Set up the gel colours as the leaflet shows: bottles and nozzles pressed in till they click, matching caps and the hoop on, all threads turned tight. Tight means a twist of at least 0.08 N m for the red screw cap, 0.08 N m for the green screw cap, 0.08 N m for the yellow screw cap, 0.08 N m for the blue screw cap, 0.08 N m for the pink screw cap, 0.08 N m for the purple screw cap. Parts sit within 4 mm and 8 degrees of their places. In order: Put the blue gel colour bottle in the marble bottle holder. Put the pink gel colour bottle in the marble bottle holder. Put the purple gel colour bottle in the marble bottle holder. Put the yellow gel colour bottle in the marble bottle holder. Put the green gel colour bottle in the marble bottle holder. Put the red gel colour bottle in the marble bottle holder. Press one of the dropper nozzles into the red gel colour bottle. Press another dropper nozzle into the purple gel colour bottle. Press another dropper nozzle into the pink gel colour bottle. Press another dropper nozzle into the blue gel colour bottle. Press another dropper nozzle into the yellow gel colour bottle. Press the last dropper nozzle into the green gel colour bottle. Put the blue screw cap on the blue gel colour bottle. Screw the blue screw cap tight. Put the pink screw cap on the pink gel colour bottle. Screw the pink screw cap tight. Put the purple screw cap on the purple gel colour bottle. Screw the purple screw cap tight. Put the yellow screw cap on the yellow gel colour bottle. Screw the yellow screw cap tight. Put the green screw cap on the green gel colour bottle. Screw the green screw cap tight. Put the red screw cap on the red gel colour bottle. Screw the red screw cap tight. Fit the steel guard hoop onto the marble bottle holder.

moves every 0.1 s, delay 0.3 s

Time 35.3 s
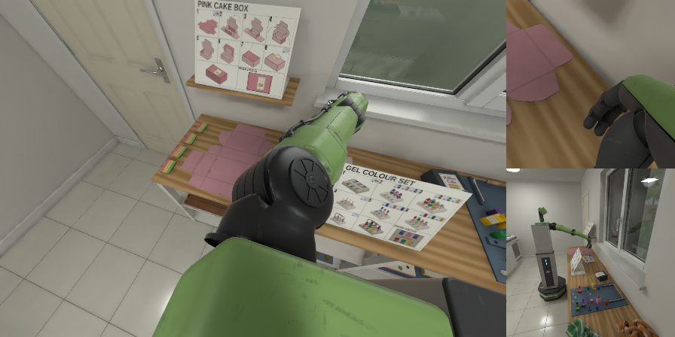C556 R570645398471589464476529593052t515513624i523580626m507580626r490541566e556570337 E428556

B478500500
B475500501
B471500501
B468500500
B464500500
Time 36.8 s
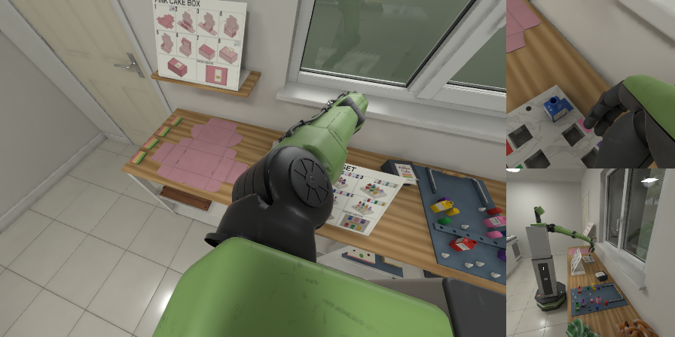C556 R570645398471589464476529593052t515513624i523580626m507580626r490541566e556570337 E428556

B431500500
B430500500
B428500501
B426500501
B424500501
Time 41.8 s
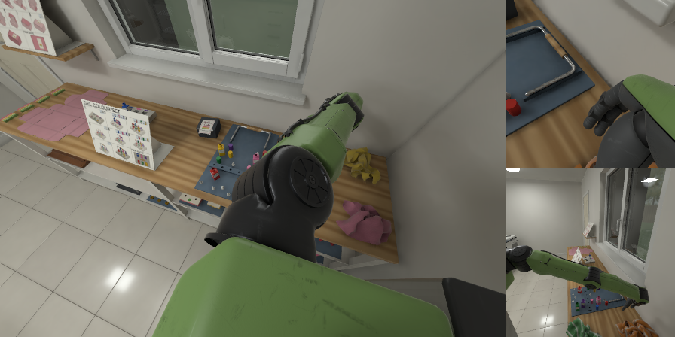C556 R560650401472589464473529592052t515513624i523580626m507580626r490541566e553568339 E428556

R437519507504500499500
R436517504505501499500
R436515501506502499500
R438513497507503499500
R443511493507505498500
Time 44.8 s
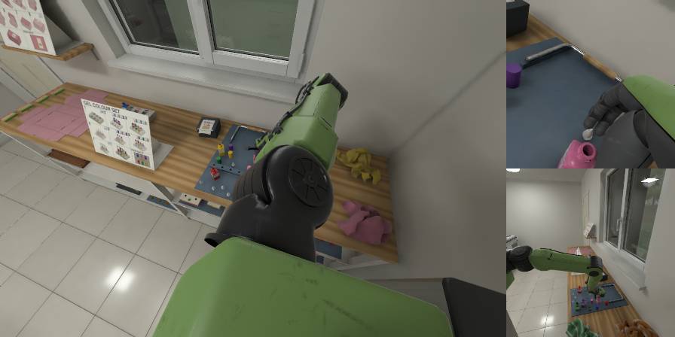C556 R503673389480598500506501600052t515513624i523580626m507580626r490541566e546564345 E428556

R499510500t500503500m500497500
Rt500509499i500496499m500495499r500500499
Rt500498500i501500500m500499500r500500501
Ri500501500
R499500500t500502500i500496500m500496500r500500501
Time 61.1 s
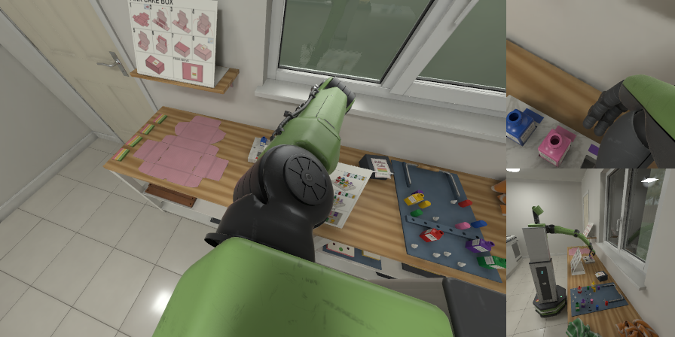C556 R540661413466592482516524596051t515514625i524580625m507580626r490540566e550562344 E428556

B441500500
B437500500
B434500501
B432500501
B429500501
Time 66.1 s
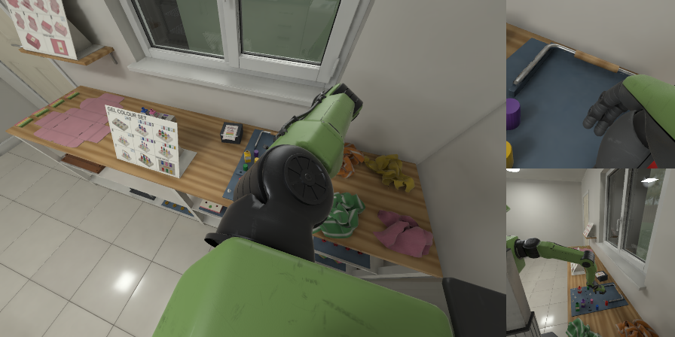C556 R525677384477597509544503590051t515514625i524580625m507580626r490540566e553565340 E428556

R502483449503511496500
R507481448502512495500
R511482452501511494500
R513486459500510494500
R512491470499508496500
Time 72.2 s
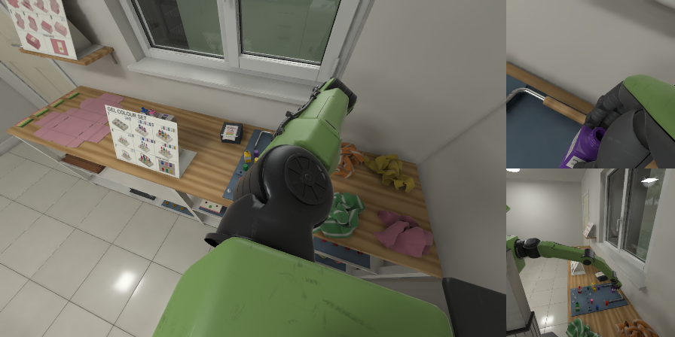C556 R548658417468594490524519595029t515525624i523569625m506569625r490544556e548562344 E428556

hold
R500499500t502519495i499490497m499491497
hold
B503500500
Rt502520495m500490497 B507500500
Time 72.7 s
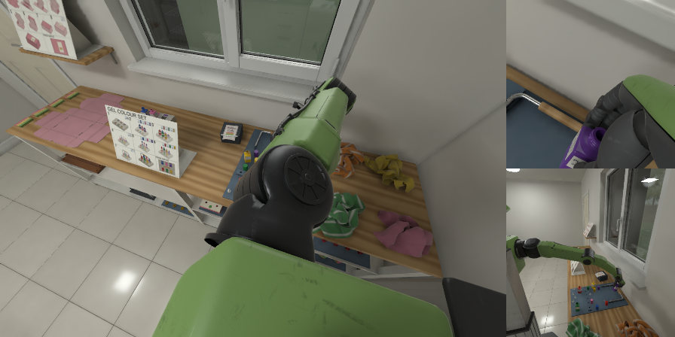C556 R551654419467593486520522596029t515525624i523569625m506569625r490544556e548562344 E428556

Rt502521494i499489497 B513500500
B519500500
B525500500
B531500500
B536500500
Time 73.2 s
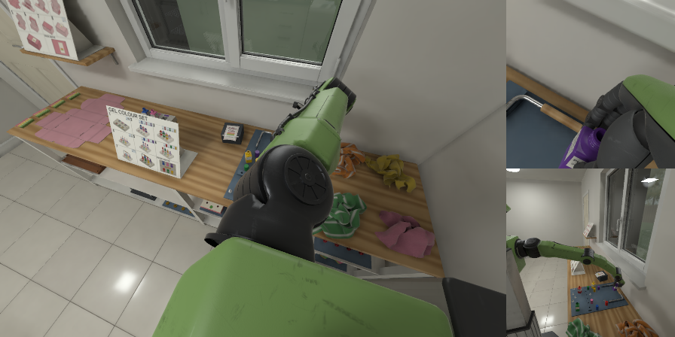C556 R550654419467593486520521596028t515525624i524569625m506569625r490544556e546562345 E428556

B541500500
B545500499
Rt502520495i499490498 B550500499
B554500499
B559500499
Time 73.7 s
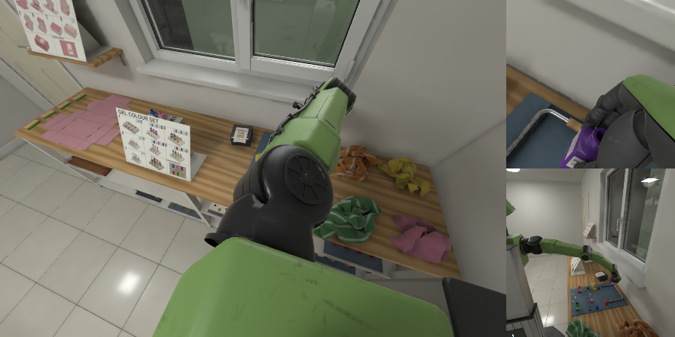C556 R550654419467593486520521596028t515525624i524569625m506569625r490544556e545562345 E428556

B562500499
Rt502518495i499491497m500491497 B566500499
Rt501517495m500492497 B568500499
Rt501516496i499492498 B571500499
B573500499
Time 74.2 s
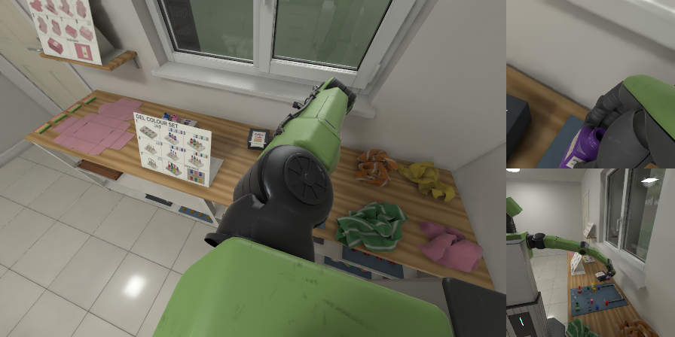C556 R551654419467593486520521596029t515525624i524569625m506569625r490544556e544562345 E428556

Rt502520495i499490498m499491497 B575500499
B577500499
B577500500
Rt502519495 B578500499
B579500499
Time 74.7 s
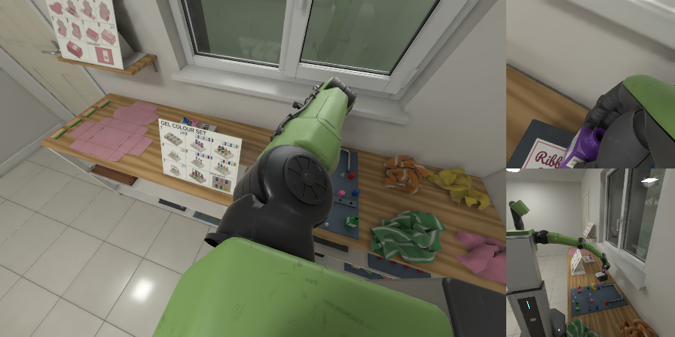C556 R551654419467593486520521596029t515525624i524569625m506569625r490544556e544562346 E428556

Rt502517495i499491497m500492497 B578500499
B577500499
Rt502516496i499492498 B576500499
Rt502519495i498491498m499491497 B575500499
Rt502522494i498489498m499490497 B572500499
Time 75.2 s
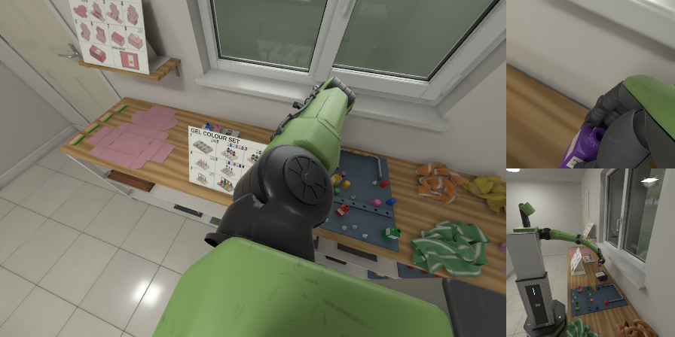C556 R551654419467593486520522596029t515525624i524568625m506569625r490544556e544562345 E428556

Rt502522493 B570500499
Ri499489497 B568500499
Rt502521494 B564500499
Rt501519495m500491497 B561500499
B557500500
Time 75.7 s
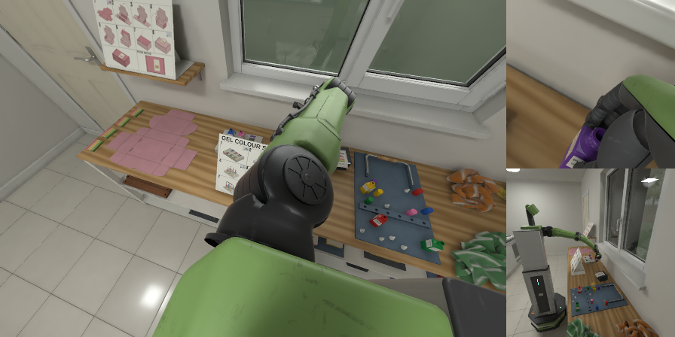C556 R551654419467593486520522596028t515525624i523569626m506569625r490544556e545562345 E428556

B553500500
Rt502519495i499491498 B548500500
B543500499
Rt502518495 B538500499
B533500499
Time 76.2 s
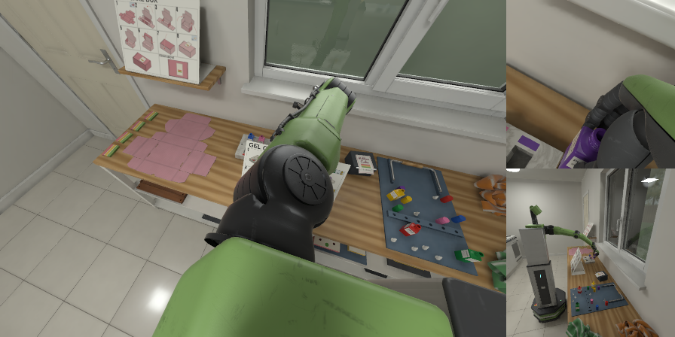C556 R551654419467593486520522596029t515525624i523568625m506569625r490544556e546562345 E428556

Rm500492497 B529500500
B523500500
B517500500
B511500500
B506500500
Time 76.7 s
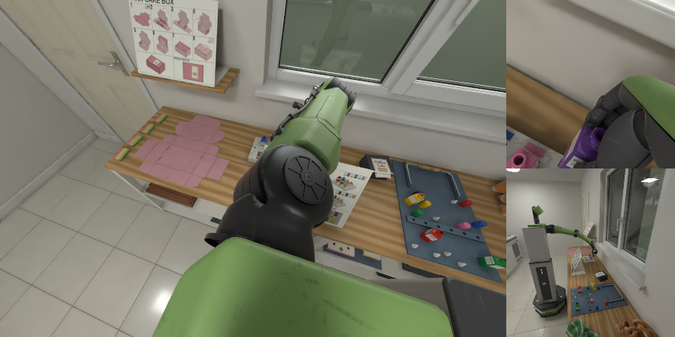C556 R551654419467593486520522596029t515525624i523569625m506569625r490544556e547562344 E428556

hold
hold
hold
hold
R503508493500500499500
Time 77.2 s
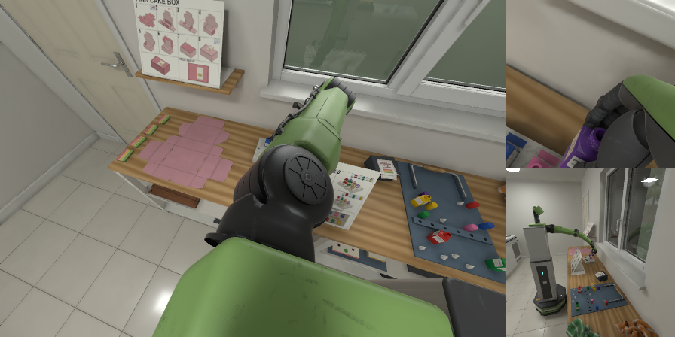C556 R551654419467593486520522596029t515525624i523569625m506569625r490544556e548562344 E428556

R505518486501499497500
R506526480502500496500
R503528480503501496500
R500523485504502495500
R499516492505503494500
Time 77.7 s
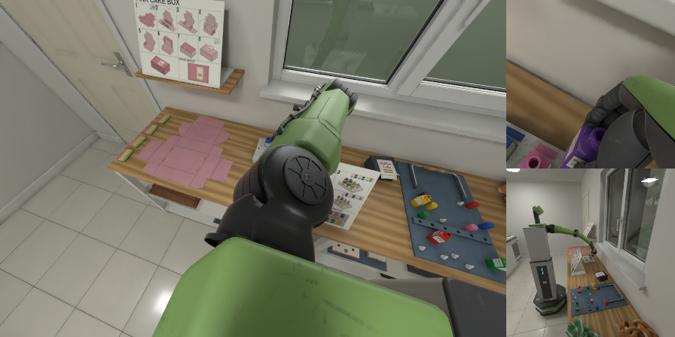C556 R552659415470594486520520596029t515525624i523569625m506569625r490544556e550563342 E428556

R499510497506503494500
R499507498505503495500
R499503499503502497500
hold
hold
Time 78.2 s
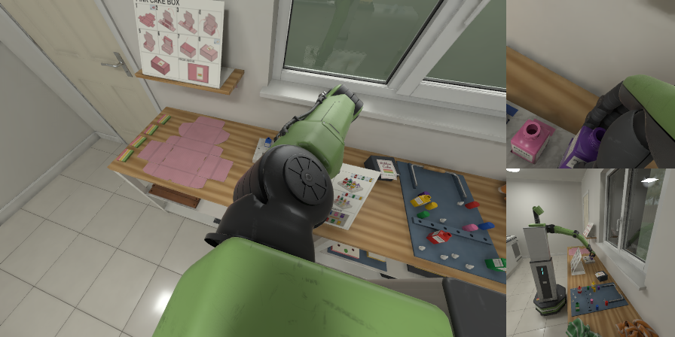C556 R553668410478597496526510596029t515525624i523569625m506569625r490544556e553565341 E428556

R500501499501501499500
R499502499503501497500
R498503498503501497500
R498503498503500497500
R499504498503500497500
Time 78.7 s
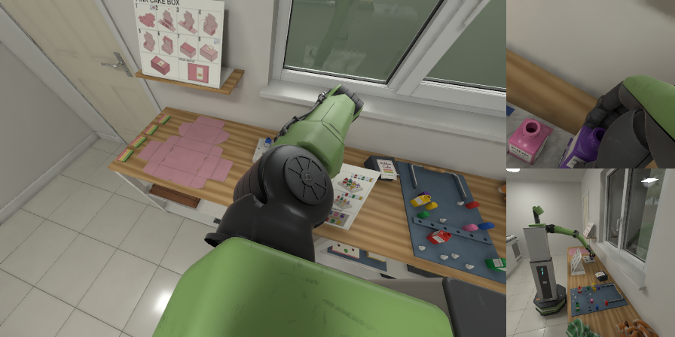C556 R552669410481598499528507596029t515525624i523569625m506569625r490544556e552564341 E428556

R499506497504500497500t502523493i499488497m499489496
R499508498504501499500t504537485i498481494m499482493r500499501
R500509499t505542480i497478492m499479491
R501509499502500501500t505543479i497476491m499478490
R500511499502499501500
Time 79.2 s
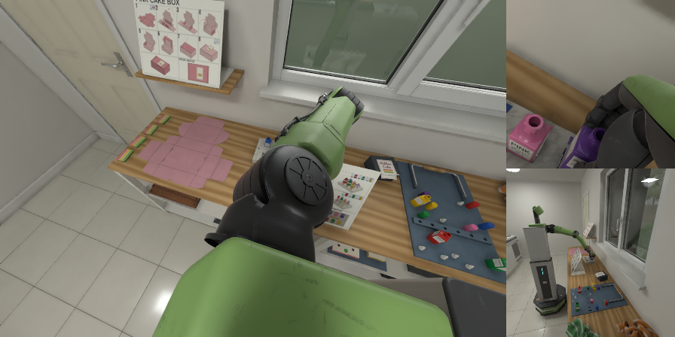C556 R552672409487599505529499596028t515525624i524569625m506569625r490544556e554567339 E428556

R500512499502500500500r500501499
R501513499502500500500
R501511499502500500500
R501510499
R501512499
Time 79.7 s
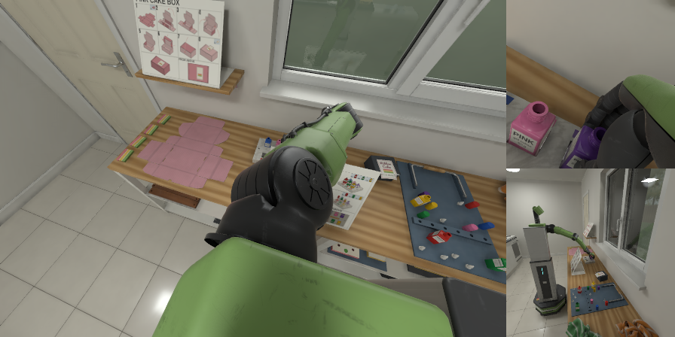C556 R552677409485599508529496596027t515526624i523568625m506569625r490543556e555576334 E428556

R501514499
hold
Rt503533487i498482495m500483494
R501508499t501512497i499493498m500494498
R501504500t499500500i500499500m500499500
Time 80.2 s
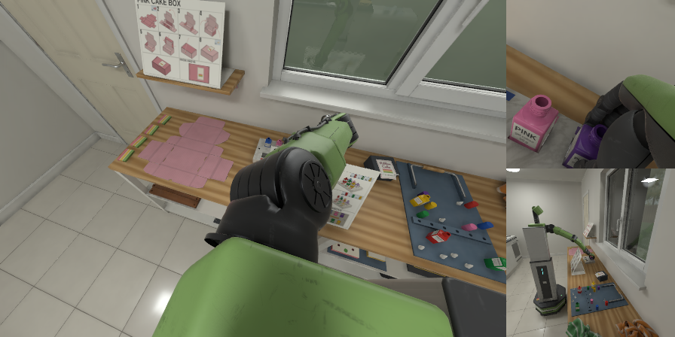C556 R552679411485598511528494596027t515527623i524569625m506569625r490544556e555580335 E428556

R500501500t499500500i500499500
R500497500499500500500t500507500i500498500m500499500r500497510
R500494499499500500500t501518497i499494499m500495499r500497508
R500494499t502529492i498488497m500489496r500499504
Rt503534487i498484495m499485494r500500497
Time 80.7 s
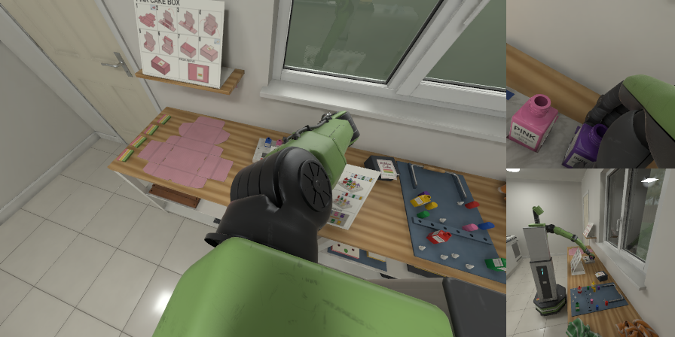C556 R552679409485599509528495596031t515524624i524570625m506570625r490543556e555577334 E428556

Rt502528490i498485496m499486495
Rt502523492i499488497m500489496r500500497
Rt502520494i499490498m500491497r500501497
Rt501515496i500493498m500494498r500500498
R500497500t500505499i500498499m499498499r500500501
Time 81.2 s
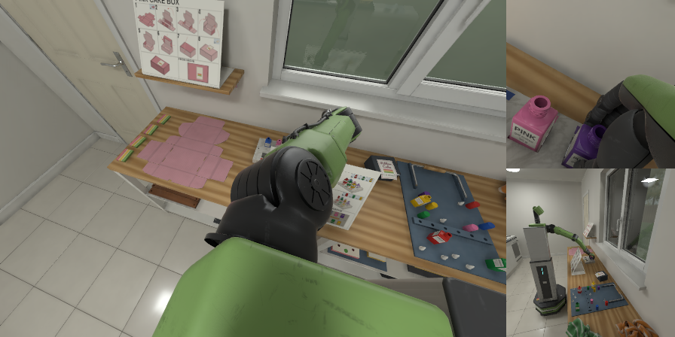C556 R552678408485599508528496596028t515527625i523570626m506570625r490541560e555575334 E428556

R500499500500499500500t500499500i500501500m500501500r500499502
Rt500498500i499502500m500502500
R500499500t500498500i499503500m500503500
R500493500t500497500i500504500m500504500
R500487501498501500500t500493500i500504500m500504500r500500503
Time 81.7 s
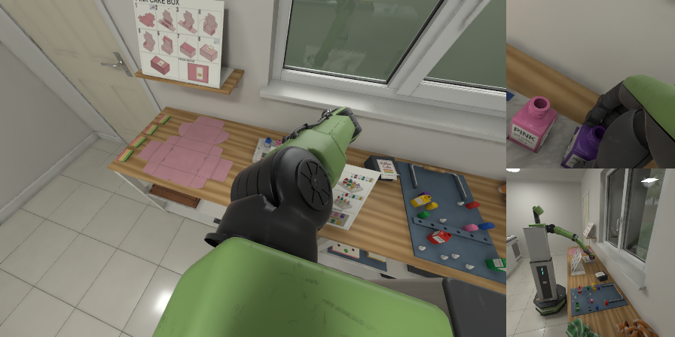C556 R552678409485599508528496596032t515524625i524571626m506571626r490541559e555576334 E428556

R499482500495500501500m500502500r500500505
R499481500491498503500t500497500i500501500r500500505
R500483501489495506500
R501485502489494508500t500497500i500502500m500503500r500500502
R501484502490494508500t500496500i500504500m500504500
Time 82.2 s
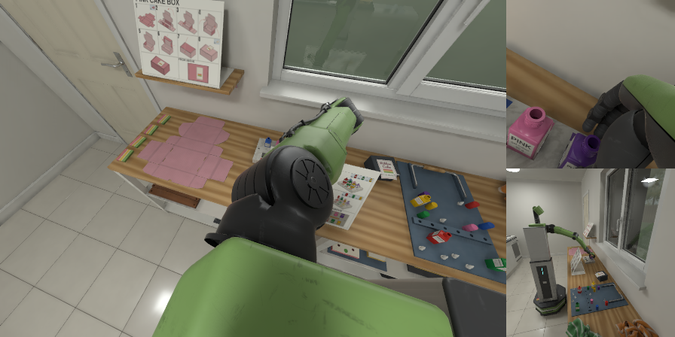C556 R552672409484599504528501596043t515518625i523576625m506576626r490540563e553566340 E428556

R499482503491493508500
R494484505495493504500
R490489507499493501500
R492494506
hold
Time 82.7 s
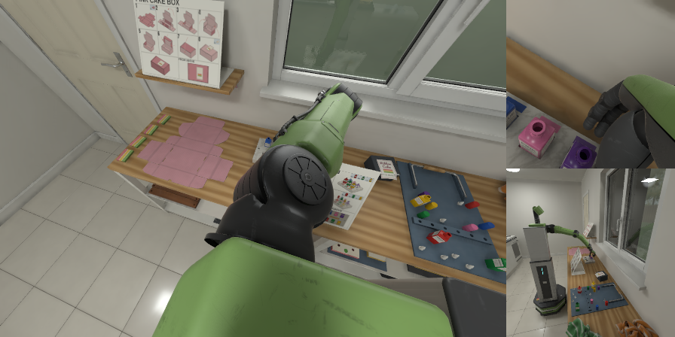C556 R551664410472595484515521597050t515514625i523580625m506580626r490540566e551564342 E428556

hold
hold
hold
hold
B497500500
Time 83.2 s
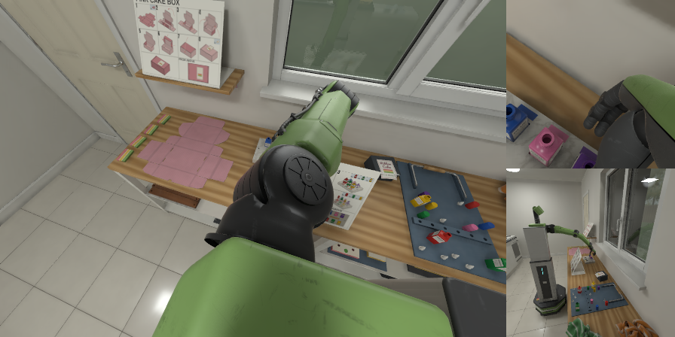C556 R549662412473595483511521597051t515514625i523580625m506580626r490540566e550563343 E428556

B492500500
B485500500
B479500500
B473500500
B467500501
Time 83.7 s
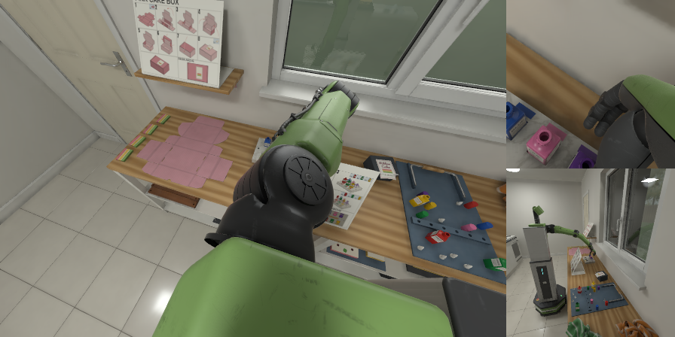C556 R549662412473595483511521597051t515514625i523580625m506580626r490540566e551563343 E428556

B461500501
B456500501
B451500501
B446500501
B442500501
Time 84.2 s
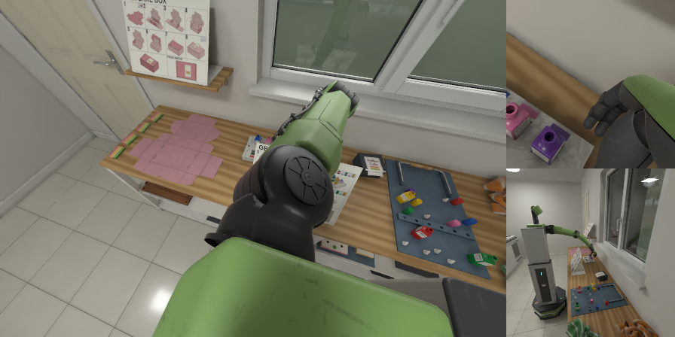C556 R549662412473595483511521597051t515514625i523580625m506580626r490540566e550563343 E428556

B438500501
B434500501
B430500501
B428500501
B426500501
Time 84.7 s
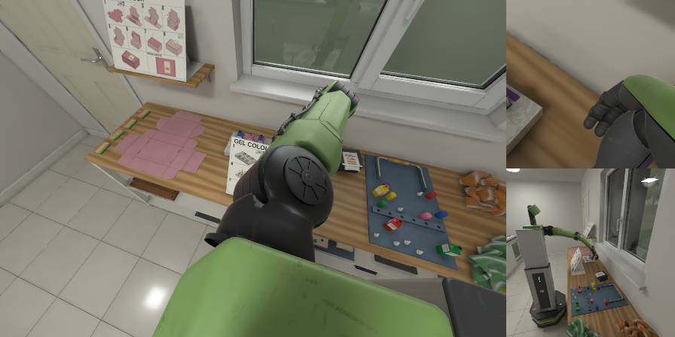C556 R549662412473595483511521597051t515514625i523580625m506580626r490540566e550563343 E428556

B425500502
B423500502
B423500502
B422500501
B423500501
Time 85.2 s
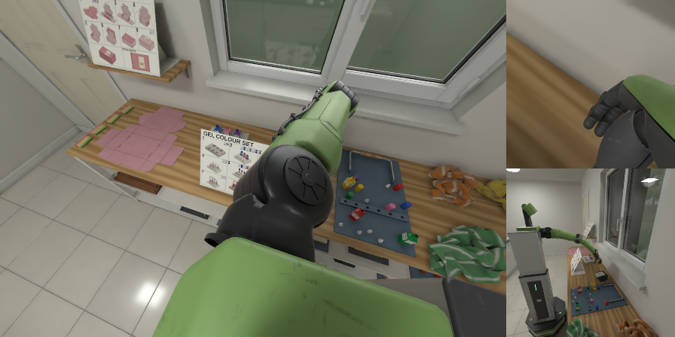C556 R549662412473595483511521597051t515514625i523580625m506580626r490540566e550563343 E428556

B424500501
B425500501
B427500501
B429500502
B432500502
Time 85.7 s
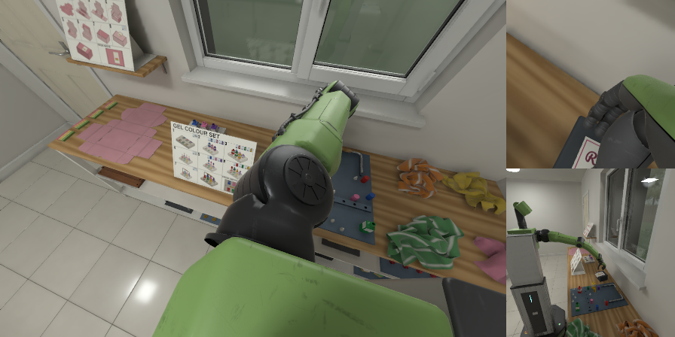C556 R549662412473595483511521597051t515514625i523580625m506580626r490540566e550563343 E428556

B436500501
B440500501
B444500501
B448500501
B453500501
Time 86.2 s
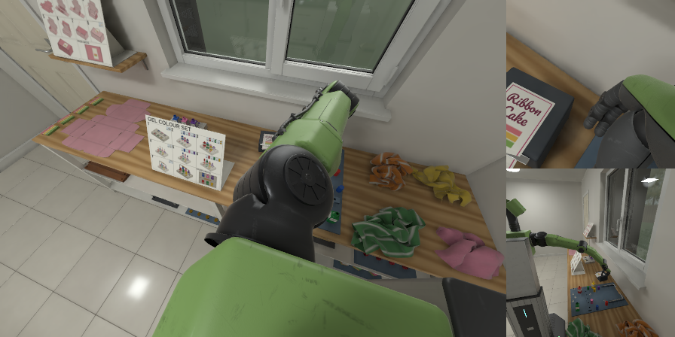C556 R549662412473595483511521597051t515514625i523580625m506580626r490540566e549563343 E428556

R499500500 B458500501
B464500501
B470500500
B476500500
B482500500
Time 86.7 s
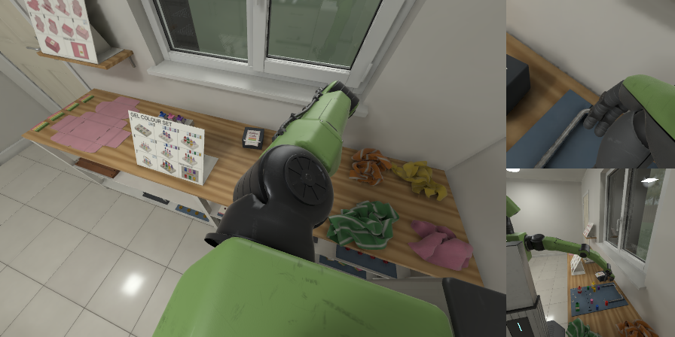C556 R549662412473595483511521597051t515514625i523580625m506580626r490540566e549563343 E428556

B488500500
hold
hold
R499500500500500499500
hold
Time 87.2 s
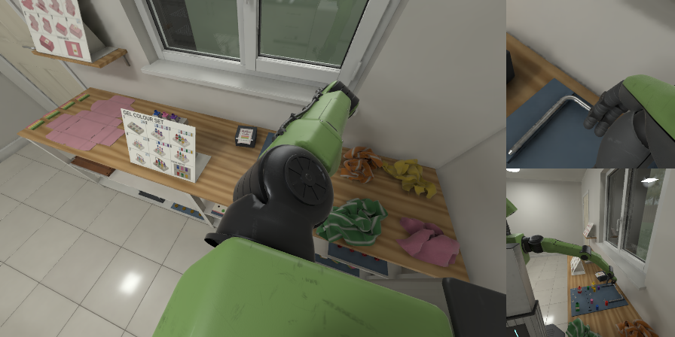C556 R549662412473595483511521597051t515514625i523580625m506580626r490540566e549563343 E428556

hold
R493506499502499498500
R485512497505498495500
R479517494507497492500
R479518489509497490500
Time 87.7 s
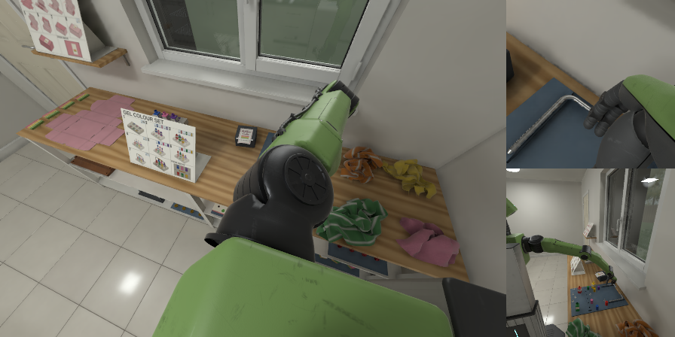C556 R548662412475595484511520597051t515514625i523580625m506580626r490540566e549563343 E428556

R481518485509497489500
R484515482509497488500
R485512479509497488500
R484508477509498488500
R482503475509498488500
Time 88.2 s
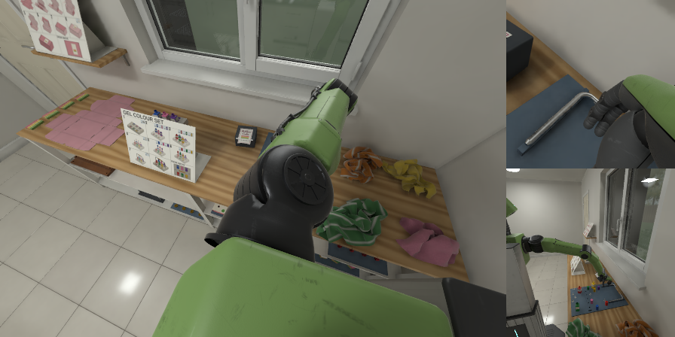C556 R539672407493600497507503600051t515514625i523580625m506580626r490540566e549562344 E428556

R480497474508497488500
R475491473508496488500
R470486474508495489500
R466482477507494492500
R465481482506494495500
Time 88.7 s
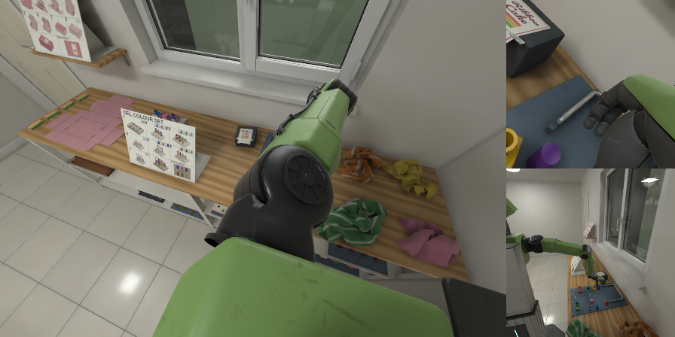C556 R529672394514598513501487599051t515514625i523580625m506580626r490540566e548562344 E428556

R471484488504495497500
R479490493502496499500
R490495497
hold
hold
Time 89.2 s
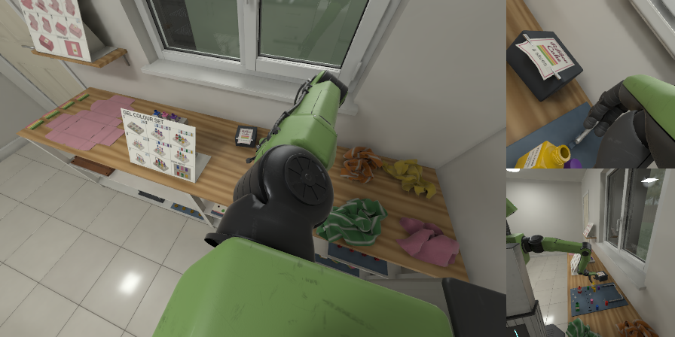C556 R514664387521595523491478597051t515514625i523580625m506580626r490540566e542559348 E428556

hold
R500505500497499502500
R499511501494498504500
R500516502490497505500
R500517502488496507500
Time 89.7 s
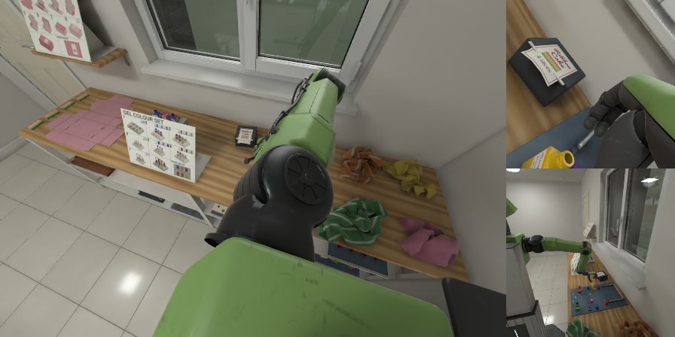C556 R513664387520595522490480597051t515514625i523580625m506580626r490540566e541558349 E428556

R500516502487495507500
R500515502488495507500
R501515501492496506500
R501515501496497505500t500504500i500496500m500496500
R501513500499498504500t500508499i500497500m500497499
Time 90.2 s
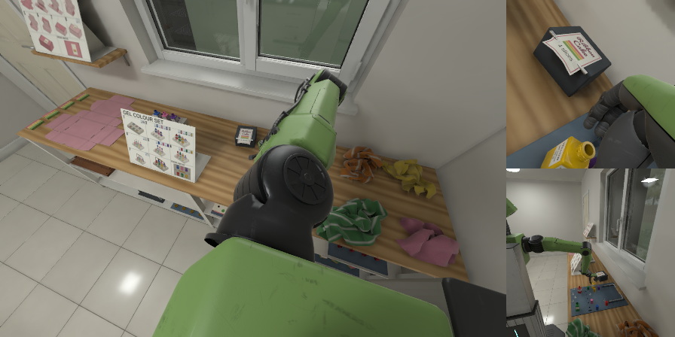C556 R513673387508600504484498599051t515514625i523580625m506580626r490540566e543559347 E428556

R499510499t500503500m500497500
R498506499i500499500
Rt500498500
hold
Rt500505500i500496500m500495500
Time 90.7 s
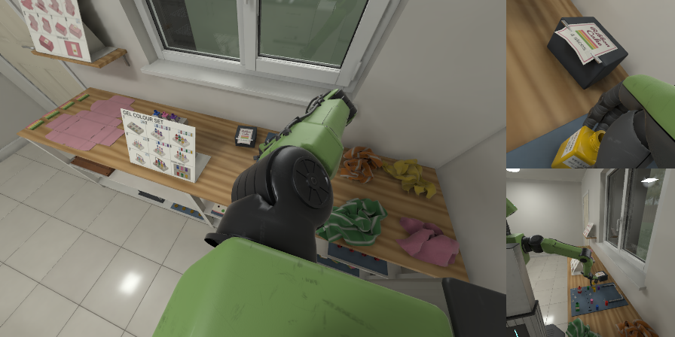C556 R513678387502600500481500598043t515518625i523577626m506577626r490540566e551569341 E428556

Ri500495500m500494500
Rt500505500i500495500m500494500
Rt500505500i500495500m500494500
Rt500502500i500497500m500499500
Rt501515496i500493498m500493497r500500499
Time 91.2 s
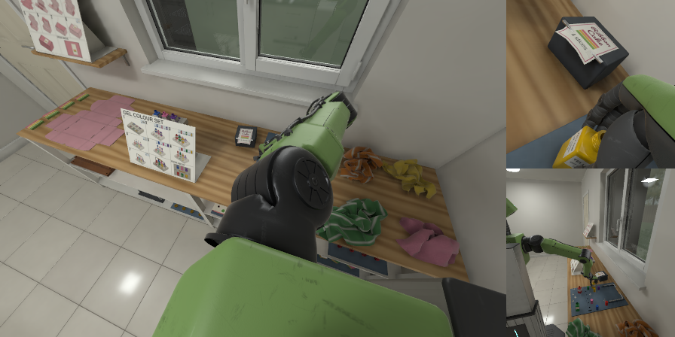C556 R513678387502600501481500598034t515522625i523572626m506571626r490540566e551569340 E428556

Rt503530490i499487496m500486494r500500497
Rt503533487i498485495m500484493
Rt502529489i498486496m499485494r500500497
Rt502528490r500500497
Rt502526492m499485495
R500498500t502524492i499487497m500487495r500500497
R500492501500501499500t502522494i499489498m500488496r500501497
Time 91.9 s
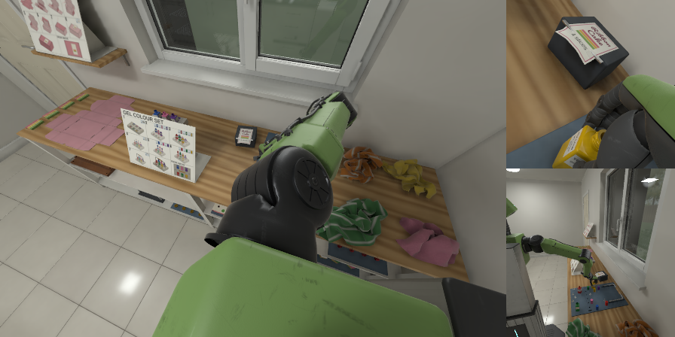C556 R513678387502600501481500598028t515526624i523569625m506569625r490540563e551569340 E428556

R499486501501501497500t501520495i499490498m500489497
R497482501504501494500t501518495i499491498m500490497r500501497
R494482503507499492500t501516496i500492498m500491497r500501498
R489489510503490494500t501514496i500494498m500493497
R486497517496481496500t501513497r500501499
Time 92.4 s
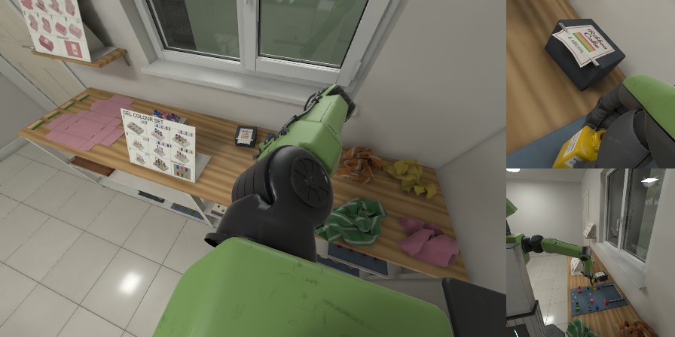C556 R513675387505600502482499598029t515525624i523569625m506569626r490541558e545562346 E428556

R488502518491478499500i499494499
R491502515490478502500t501518495i499492498m499491497
R496500512490479503500t501521494i499490498m499489497
R500497509491480504500
R503495506492480505500t502521494
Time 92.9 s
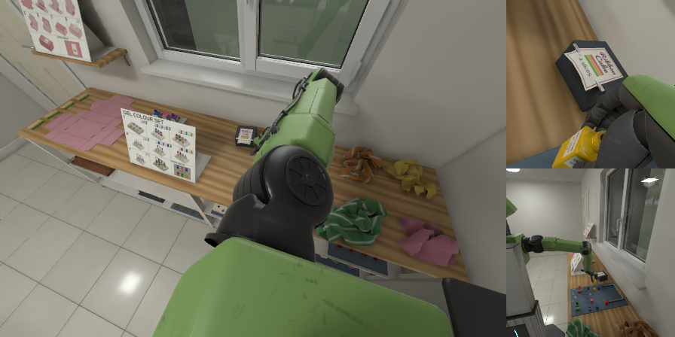C556 R507672394511599501458504591029t515525624i524569625m507569625r490543556e540559349 E428556

R507493504492480505500t502520494i499491498
R511491502493481506500
R515488500494481506500t501518495i499492498m500490496
R520486497495481507500m500491496
R523485495495482507500t501517496
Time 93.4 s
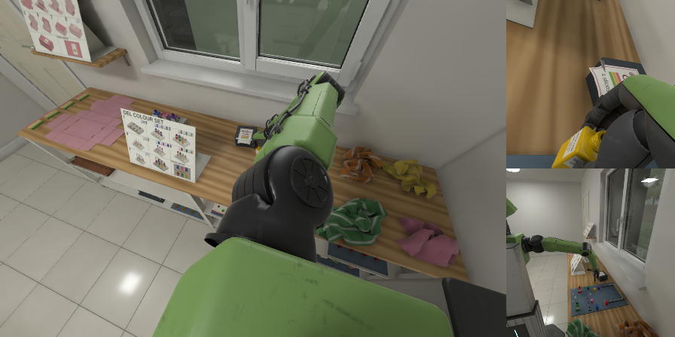C556 R509669397506599489428512568029t515525624i524569625m506569626r490543556e542561348 E428556

R523487494496485506500m499491497
R520489495498489504500
R512494496499494503500t502519495
R504498498499498501500
hold
